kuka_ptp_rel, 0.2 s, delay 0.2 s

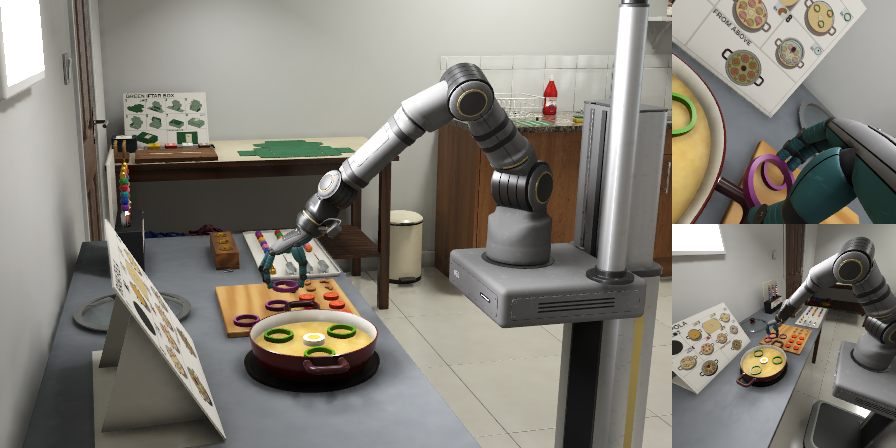R joints -32 36 -42 111 -97 -15 116, 549 -29 915, 1 -1 -100, 99 -16 1, 48, tips 13 8 104, 18 69 105, 3 68 105. Torso joints 582. Base. Camera 782 1509 1424, -21 -95 -24, -98 21 0

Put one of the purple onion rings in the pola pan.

PTP_REL {A1 -4.94, A2 4.48, A3 -1.33, A4 1.07, A5 22.19, A6 -1.25, A7 -18.03}
GRIP(33.1)
